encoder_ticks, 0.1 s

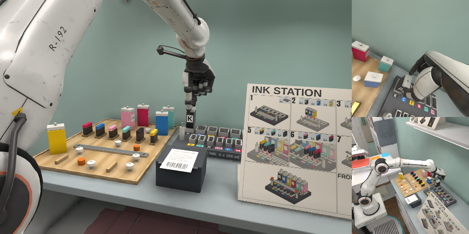R joints 11 32 76 -1 40 -22, 810 -99 140, 1 3 -100, 100 -8 1, 33, tips 21 29 176, 21 103 178, 9 64 90, -14 61 80, -31 60 72. Torso joints 472. Base. Camera -73 -251 347, 93 23 -28, 24 -97 2
2172,2411,2918,2037,2505,1795,33,21,29,176,21,103,178,9,64,90,-14,61,80,-31,60,72,472,0,0,2048

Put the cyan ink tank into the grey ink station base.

2134,2383,2928,1886,2521,2011,44,21,22,176,21,111,178,9,63,98,-14,58,87,-31,57,78,472,0,0,2048
